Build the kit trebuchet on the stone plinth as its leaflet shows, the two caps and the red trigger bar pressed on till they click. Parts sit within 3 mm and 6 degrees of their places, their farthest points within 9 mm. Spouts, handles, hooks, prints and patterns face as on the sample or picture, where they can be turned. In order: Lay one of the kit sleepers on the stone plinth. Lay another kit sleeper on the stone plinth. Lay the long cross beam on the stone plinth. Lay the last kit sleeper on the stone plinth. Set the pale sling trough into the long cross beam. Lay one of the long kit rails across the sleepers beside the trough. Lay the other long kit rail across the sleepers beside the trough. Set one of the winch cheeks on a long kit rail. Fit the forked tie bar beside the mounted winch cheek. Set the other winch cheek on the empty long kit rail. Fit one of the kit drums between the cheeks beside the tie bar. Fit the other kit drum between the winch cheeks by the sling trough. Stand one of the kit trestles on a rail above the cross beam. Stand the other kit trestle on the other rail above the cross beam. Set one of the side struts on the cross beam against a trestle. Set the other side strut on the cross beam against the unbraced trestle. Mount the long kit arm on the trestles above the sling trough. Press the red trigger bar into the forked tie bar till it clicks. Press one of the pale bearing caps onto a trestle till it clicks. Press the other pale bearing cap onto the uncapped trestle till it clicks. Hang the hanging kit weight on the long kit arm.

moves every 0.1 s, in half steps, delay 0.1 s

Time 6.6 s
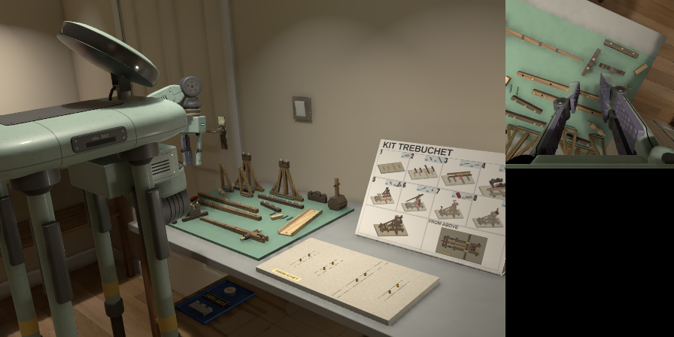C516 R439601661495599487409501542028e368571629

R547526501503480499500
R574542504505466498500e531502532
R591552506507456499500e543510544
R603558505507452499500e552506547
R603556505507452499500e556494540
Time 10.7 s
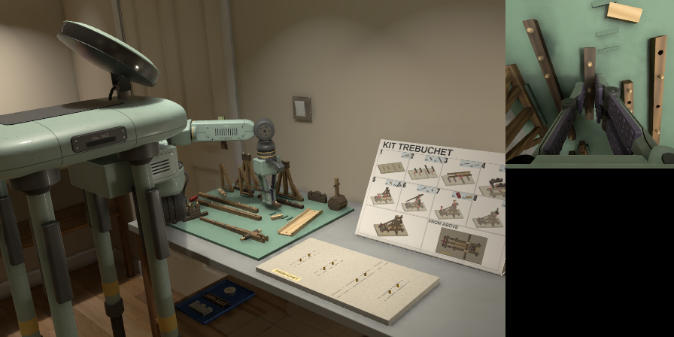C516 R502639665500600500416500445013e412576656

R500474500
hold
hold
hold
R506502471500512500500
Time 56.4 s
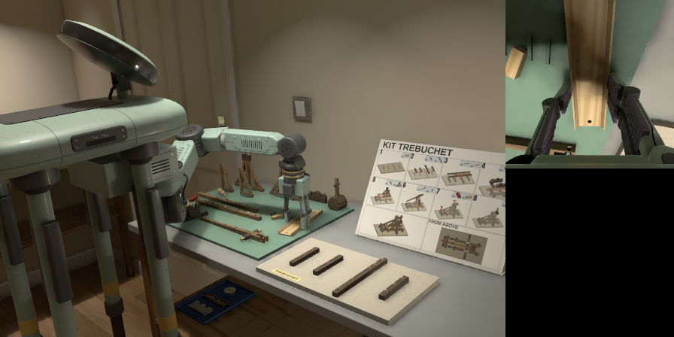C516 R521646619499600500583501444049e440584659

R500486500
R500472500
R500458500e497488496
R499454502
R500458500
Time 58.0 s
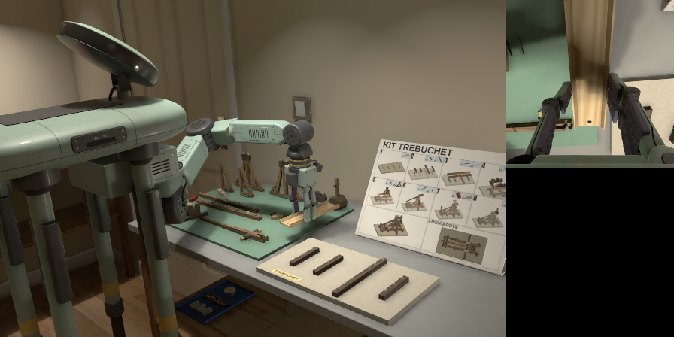C516 R527633599499600501554501416049e456579654

R531498395498564499500
R530500396498562499500
R528502400498560499500e588514455
R529502398498562499500e590518447
R531502399499562497500
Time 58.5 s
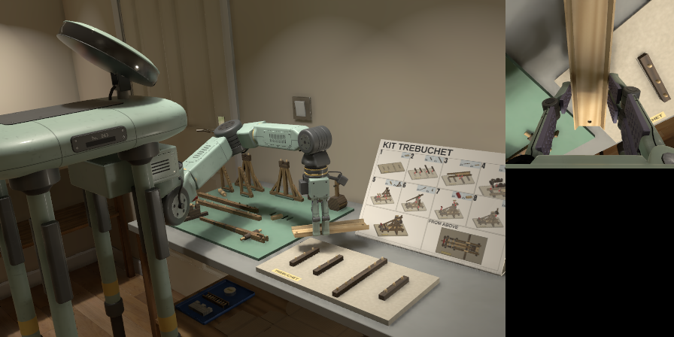C516 R535633572499600500499500400049e480582643

R532502397499564497500
R531502399500562500500
R529504398500560500500
R527510404498558499500
R524518413498552499500
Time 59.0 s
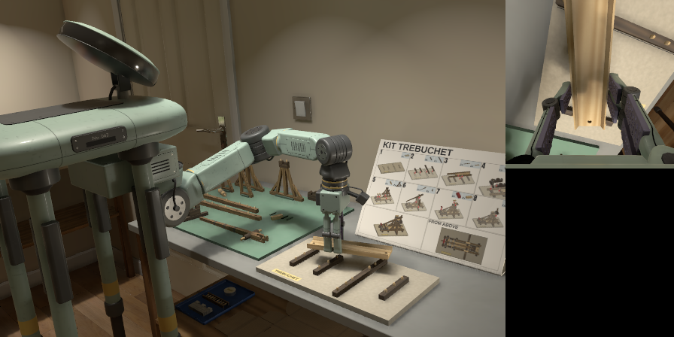C516 R543634548499600500450500414049e496583627

R521522437498538499500
R514524455498528499500
R506516479499514497500
hold
hold
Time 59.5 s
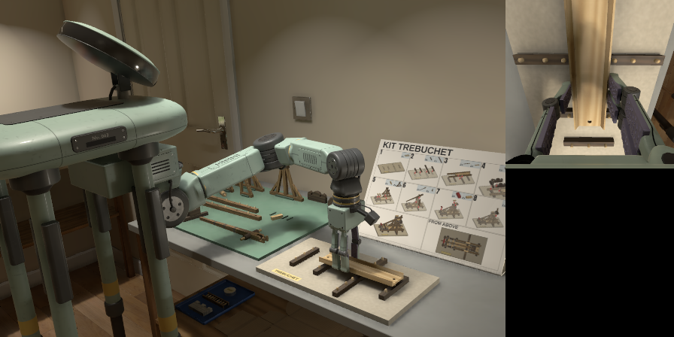C516 R546639535500600500428500430049e506587615

hold
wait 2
R501500503
R501504503
R501508503499500502500
R500510500
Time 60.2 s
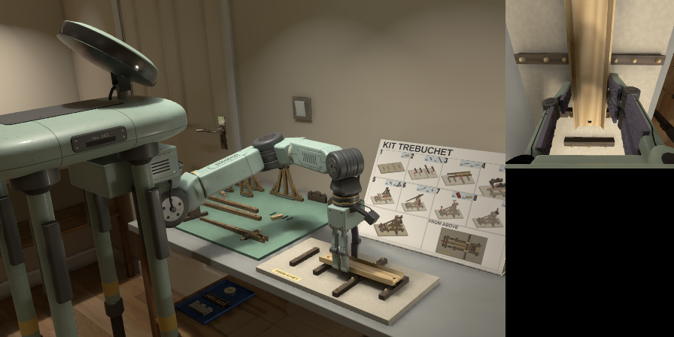C516 R546640536500600500429500430049e505587616

R500510500
R500510500
R500510500
R500510500
hold
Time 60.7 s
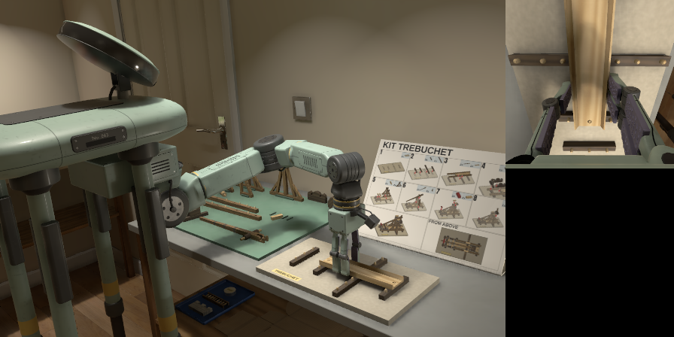C516 R546642536499600500429499430049e506589616

R500502500
R500500500
hold
hold
R500500500500500500510
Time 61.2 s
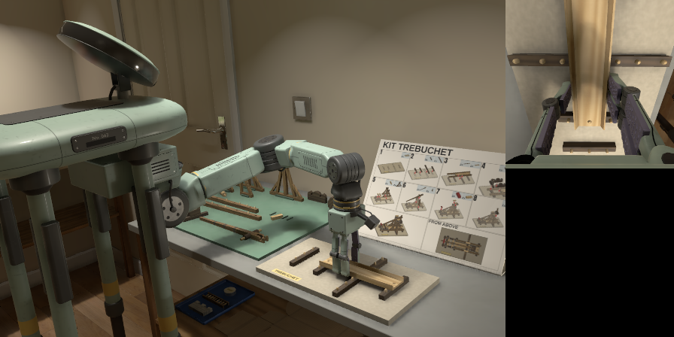C516 R546642536499600500429499430049e506589616

R500500500500500500507
hold
hold
R500498500
R500494500
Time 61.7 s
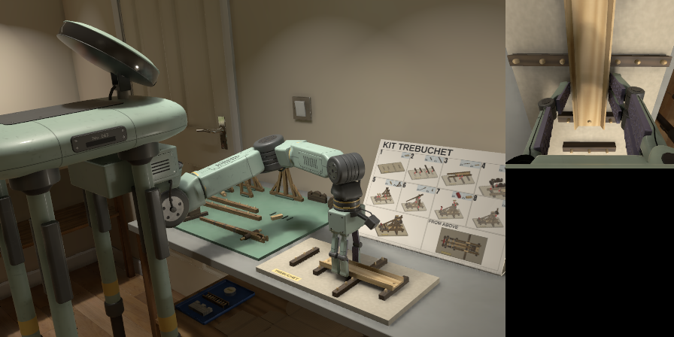C516 R546642536499600500429499430056e506588616

R495480509500496500500
R488460523500486500500
R476456546500470500472
R464466571500452500500
R456484587502442501500e439486576
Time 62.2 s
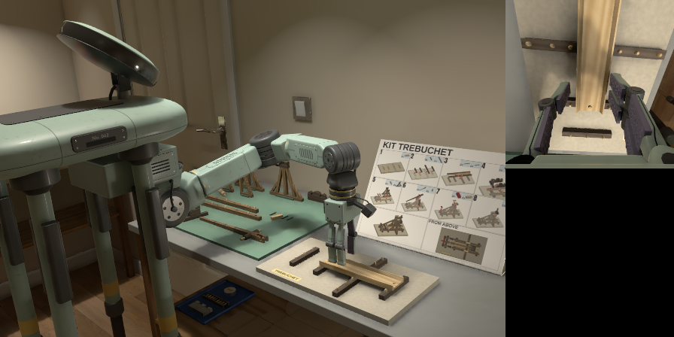C516 R543635542500600500440499420053e499583624

R452494594502438501500e431492579
R453500593499438502500
R453500593499438502500
R453502593502438501500
R452502594502438501500
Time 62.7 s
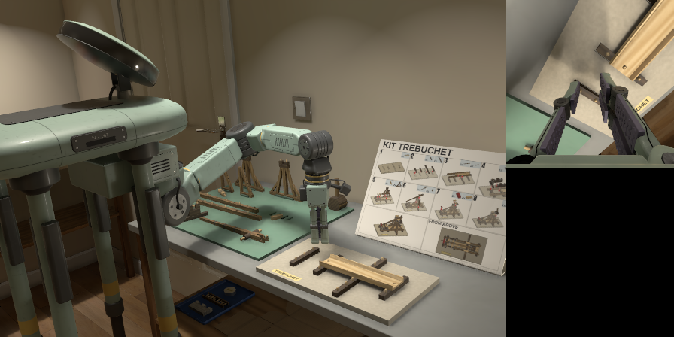C516 R530633567500600499492499400028e478581644

R451502596501436503500
R451502592501438503500
R454502591502438501500e399498540
R453502593500438500500
R452502594499438502500
